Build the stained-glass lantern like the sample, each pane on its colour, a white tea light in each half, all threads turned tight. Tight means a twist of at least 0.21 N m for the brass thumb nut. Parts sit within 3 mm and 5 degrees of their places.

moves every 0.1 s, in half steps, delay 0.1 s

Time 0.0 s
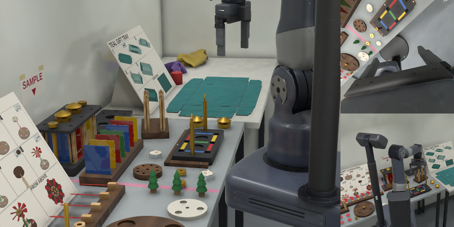C517 R537574637500600501560499580110e567488563

hold
B501497502
B503490506
B505481512
B508471519
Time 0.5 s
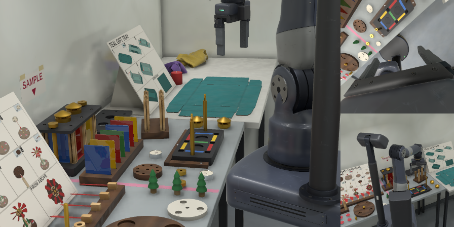C517 R537573639500600501559499581110e567488565

B510462525
B513453530
B515448533
B517442537
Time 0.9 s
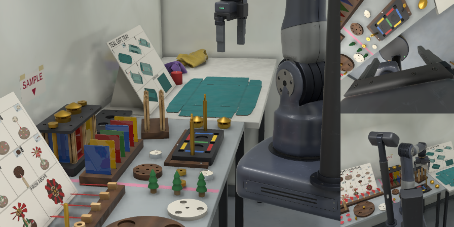C517 R537573653500600501553499585110e572488579

B518438540
B519436542
B520436542
B520436542
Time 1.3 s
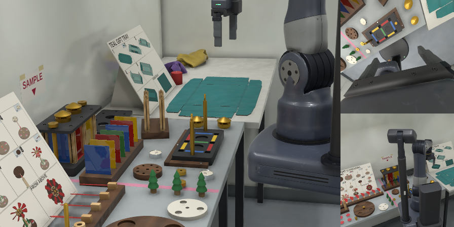C517 R534574673500600501542500591110e579488604

B519436542
B517440538
B516444536
B514450532
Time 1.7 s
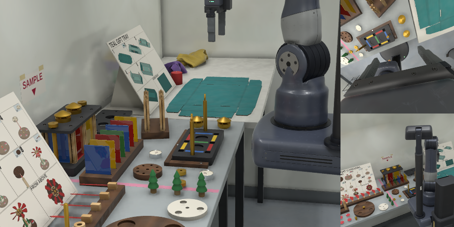C517 R529574694500600501530500595110e581488630

B512458528
B510466522
B507474516
B504484510
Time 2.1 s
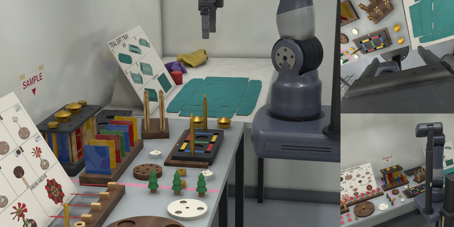C517 R524574706500600500523500597110e582488649

hold
hold
hold
hold
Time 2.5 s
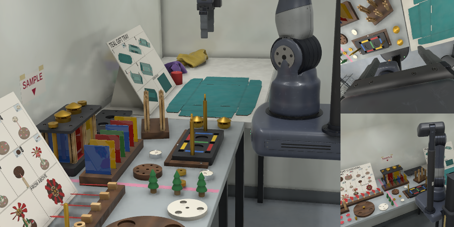C517 R523574708500600501522500598110e581488653

hold
hold
hold
R499506485500502500500
R498514467500504500488
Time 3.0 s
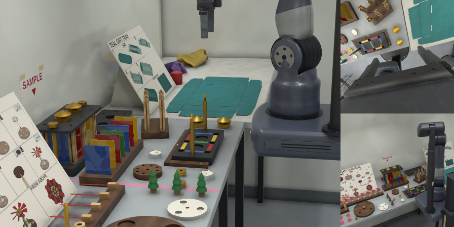C517 R523574708500600501522499598110e582488653

R498528439500506500500
R496542416500510500480
R493554398500512500500
R494560389500514500482
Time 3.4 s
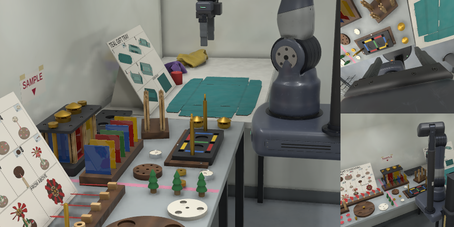C517 R522580696500600501526499596089e585488649

R495564384498514501500
R494564389498514501482
R494566387498514501500
R494566389498514501491
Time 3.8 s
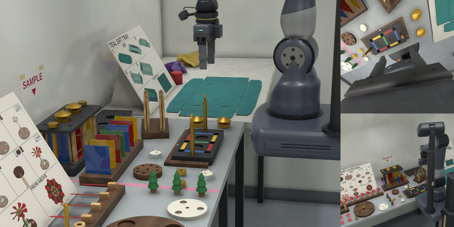C517 R521593671500600501536499593063e588488650

R495568391498514501500
R492570390498514501500
R492570390498512501500
R492572390498512501500
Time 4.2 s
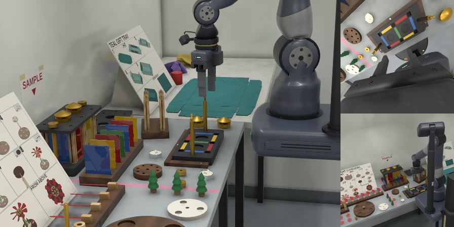C517 R519608647500600501546499589054e577488651

R493574391498514501500
R491576392498514501500
R493580398498512501500
R494582404498512501500
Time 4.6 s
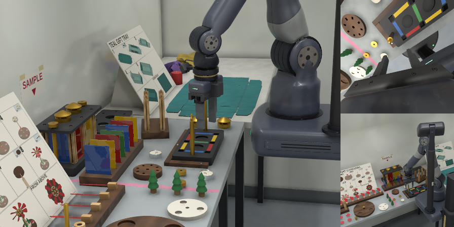C517 R518624623500600501554499584054e557493640

R494578421498510501500
R495564446498506501500
R498542471
R498520490
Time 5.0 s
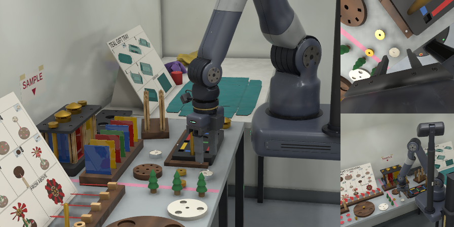C517 R516641606500600501560499580054e541503623

R500508500
hold
hold
hold
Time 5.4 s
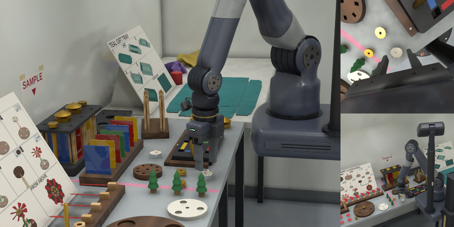C517 R516644605500600500560500580054e539505621

hold
R501498502
hold
R501498504
hold
R501498502
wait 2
R502504499
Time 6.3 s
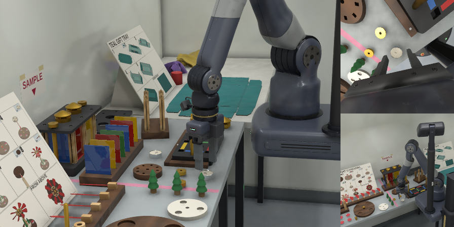C517 R516643605500600500560500580054e539505621

R501512497
R500518496
R500522496498500501500
R501520497
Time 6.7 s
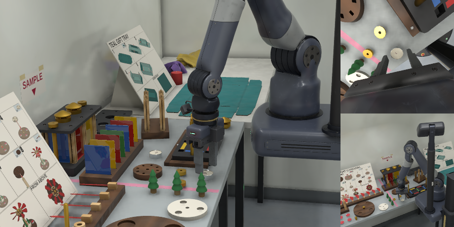C517 R516646604500600500560500580054e538507619

R501516502
R501508502
hold
hold
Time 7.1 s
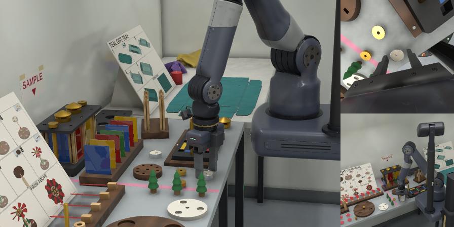C517 R516649604500600500560500580054e535509617

R501498502500500500495
hold
hold
R501500502500500500495
hold
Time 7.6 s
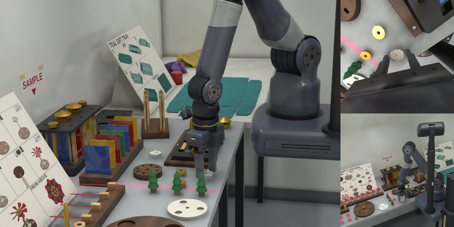C517 R516649604500600500560500580045e535509617

R501500502500500500495
hold
R501498502500500500495
hold
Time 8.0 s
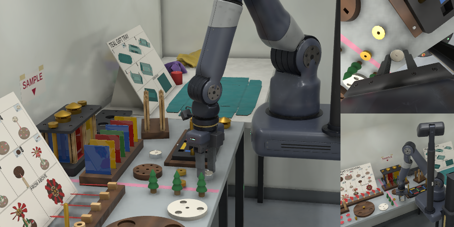C517 R516650604500600500560500580037e535510617

R501498502500500500495
hold
R501500502498500501495
hold
hold
